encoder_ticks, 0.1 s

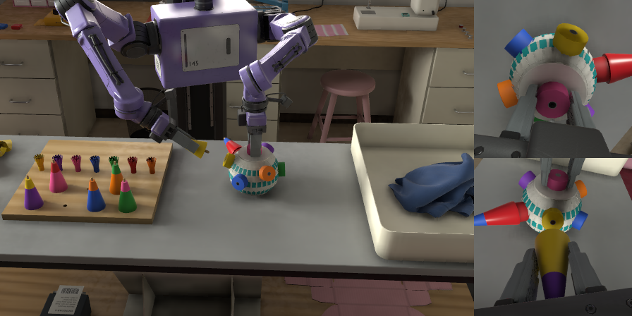R joints 146 37 11 109 45 -37 55, 542 -162 135, 33 75 -58, 93 -17 32, 39. L joints 106 1 71 51 82 104 93, 600 -2 133, 0 0 -100, -98 19 0, 40. Torso joints 627. Base. Camera 1866 -440 940, -81 25 -53, 29 96 0
3705,2465,2170,3289,2562,1629,2669,39,3254,2058,2852,2631,2978,3227,3111,40,627,0,0,2048

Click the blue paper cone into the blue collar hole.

3686,2459,2184,3275,2566,1628,2670,36,3248,2058,2851,2630,2977,3223,3113,32,626,0,0,2048
